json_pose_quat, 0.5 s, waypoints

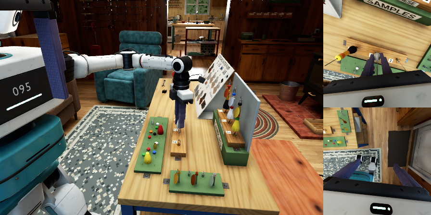R 359 -169 1199, 0 0 -100, 0 -100 0, 128. L 460 414 871, 0 0 -100, 59 -81 0, 23. Base. Camera 606 -350 1318, -26 86 -43, 96 29 0
{"right": {"position": [0.359, -0.169, 1.199], "rotation": [0.001, -1.000, 0.000, -0.001], "gripper": 0.128}, "left": {"position": [0.460, 0.414, 0.871], "rotation": [0.001, -0.950, -0.311, 0.000], "gripper": 0.023}, "base": [0.000, 0.000, 0.000]}

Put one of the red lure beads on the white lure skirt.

{"left": {"position": [0.448, 0.404, 0.873], "rotation": [0.001, -0.953, -0.303, 0.000], "gripper": 0.037}}
